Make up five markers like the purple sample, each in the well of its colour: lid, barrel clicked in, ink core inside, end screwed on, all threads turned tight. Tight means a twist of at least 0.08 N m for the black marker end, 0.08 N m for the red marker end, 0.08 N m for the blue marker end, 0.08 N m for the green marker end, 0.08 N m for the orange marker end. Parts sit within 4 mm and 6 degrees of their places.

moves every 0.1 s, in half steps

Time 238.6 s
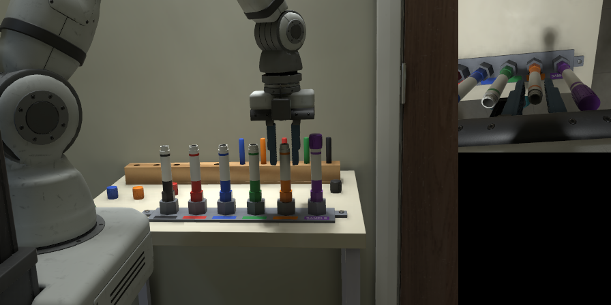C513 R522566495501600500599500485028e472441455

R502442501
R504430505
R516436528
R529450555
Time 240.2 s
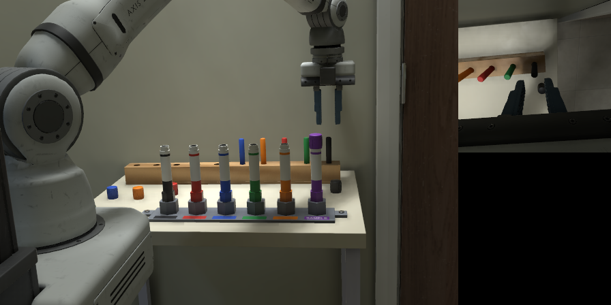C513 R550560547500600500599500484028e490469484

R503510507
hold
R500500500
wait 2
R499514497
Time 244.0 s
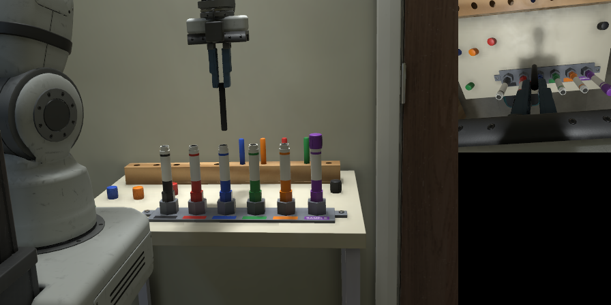C513 R492533518501600500599499485011e450433450

R398478452
R403482452
R411488458
R426496464
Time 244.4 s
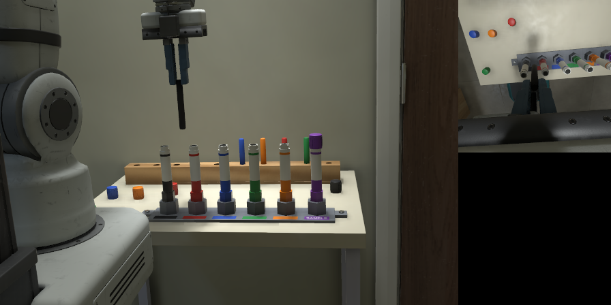C513 R473530509501600501599499484011e439429436

R446502474
R467508485
R484508492
R494506499
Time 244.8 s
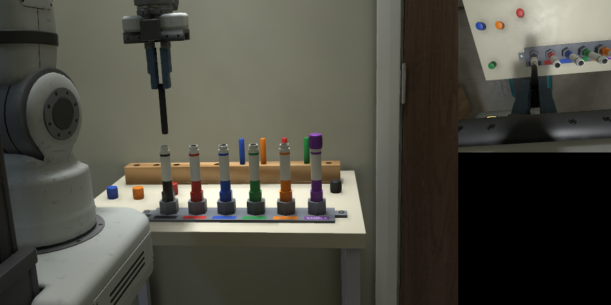C513 R467532506501600500599499484011e436429431

hold
hold
hold
R500508493
R498516487
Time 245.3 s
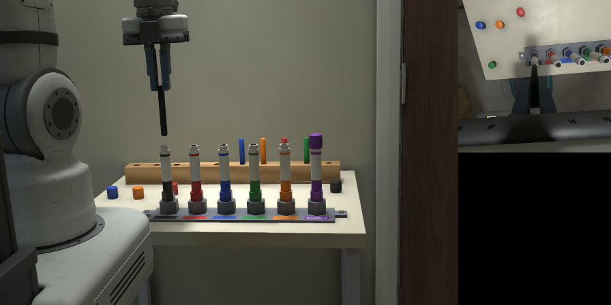C513 R467533505500600500599500485011e437429431

R498520487
R500518493
R499518497
R500520500
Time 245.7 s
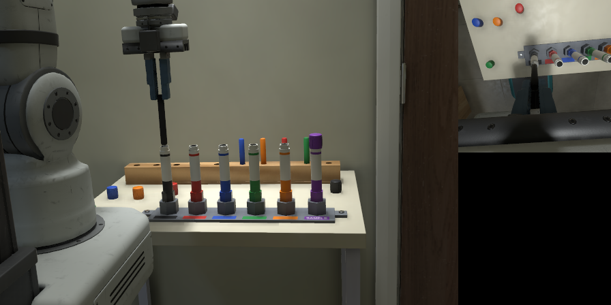C513 R466537504500600500599500485011e437429431

R498530499
R498542499
R500558500
R500570500
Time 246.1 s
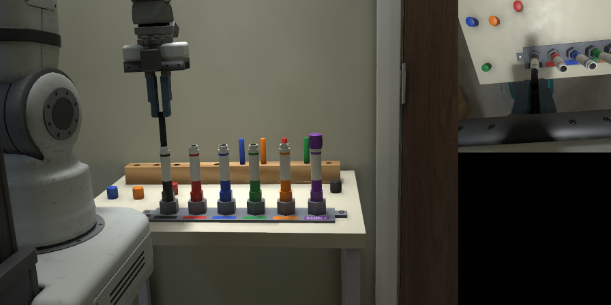C513 R466546504500600500599500485011e439429436

R501568498
R500556500
R500538500
R500524500
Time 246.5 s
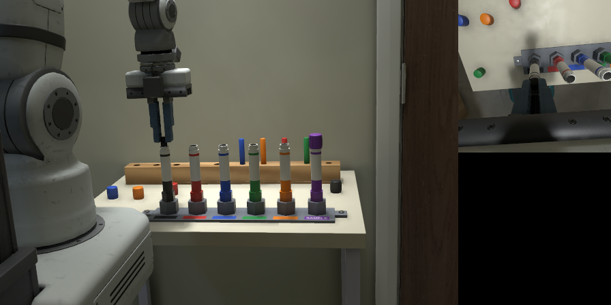C513 R466556504500600500599500485011e442431445

R500512500
R500506500
R500502500
hold
hold
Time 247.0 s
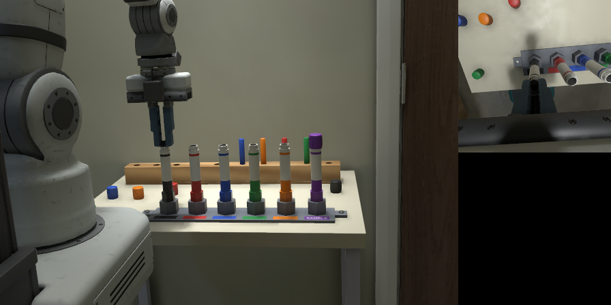C513 R466558504500600500599500485011e443431446

R500500500500500500510
hold
hold
hold
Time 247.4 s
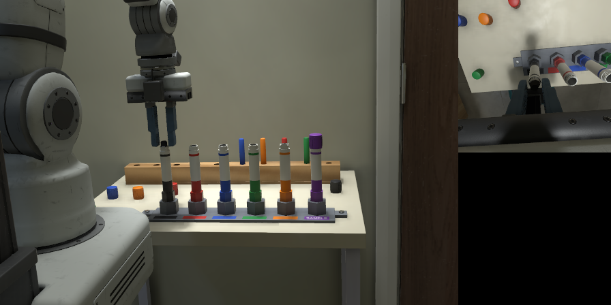C513 R466558504500600500599500485021e443431446

R500490500
R502478501
R516470512500500500506
R539472528
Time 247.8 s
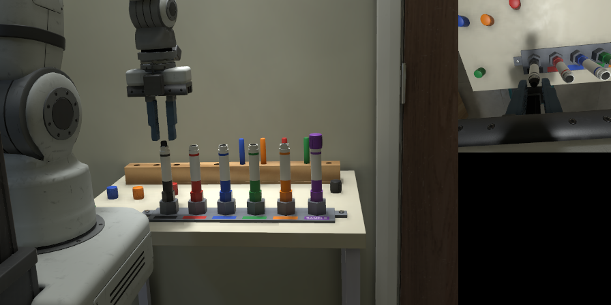C513 R467554505500600500599500485021e442430444

R566480550
R583488564
R592496572
R595502574
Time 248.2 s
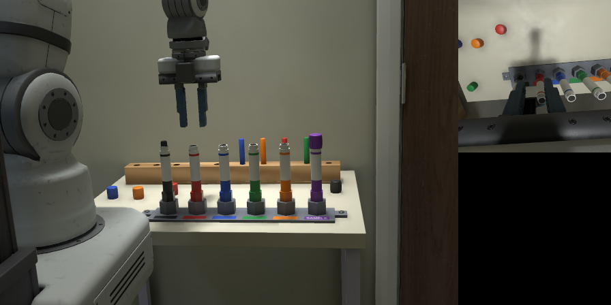C513 R482551516500600500599500485027e449434454

R595506574
R595508574
R595510574
R595514574
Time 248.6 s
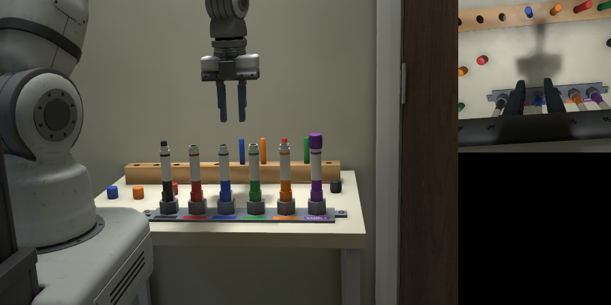C513 R501552531500600500599500485027e461442467

R593516573
R590520571
R581522563
R568524553
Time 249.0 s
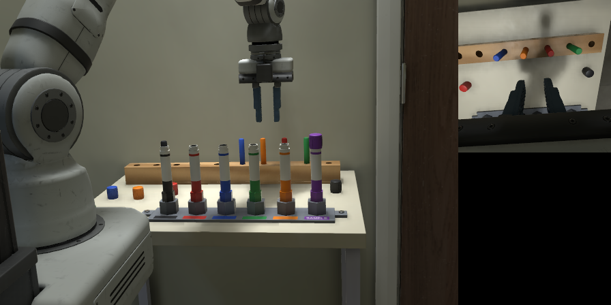C513 R519556546500600500599500485027e473454479

R550522537
R529520522
R513514510
hold
